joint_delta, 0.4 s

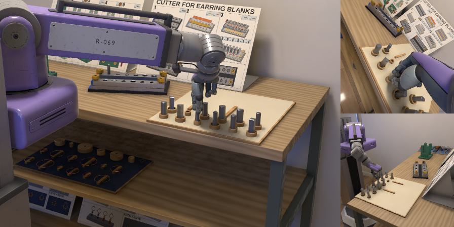R joints 43 79 12 38 -71 -83, 495 -261 60, 0 0 -100, 87 50 0, 4, tips 15 38 122, 24 59 122, 6 56 123, -8 29 71, -17 31 62. Torso joints 702. Base. Camera -864 -854 626, 83 42 -37, 45 -89 1

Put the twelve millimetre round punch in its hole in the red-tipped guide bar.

R500531495494475520496t501506498i499498499m500497498r500500499l501500500
